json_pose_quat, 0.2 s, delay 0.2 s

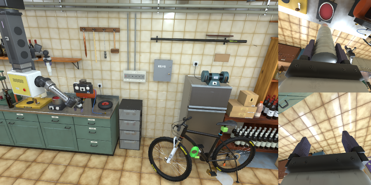R 301 -411 1068, 0 0 -100, 0 -100 0, 94. L 523 202 1611, 1 0 -100, 33 -95 0, 56. Base. Camera -1234 -1745 2157, 88 27 -39, 30 -95 2
{"right": {"position": [0.301, -0.411, 1.068], "rotation": [0.000, 1.000, 0.001, 0.000], "gripper": 0.094}, "left": {"position": [0.523, 0.202, 1.611], "rotation": [0.001, -0.986, -0.165, -0.003], "gripper": 0.056}, "base": [0.000, 0.000, 0.000]}

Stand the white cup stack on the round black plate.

{"right": {"position": [0.302, -0.412, 1.069]}, "left": {"position": [0.523, 0.202, 1.612], "gripper": 0.049}, "base": [-0.009, 0.044, 0.031]}
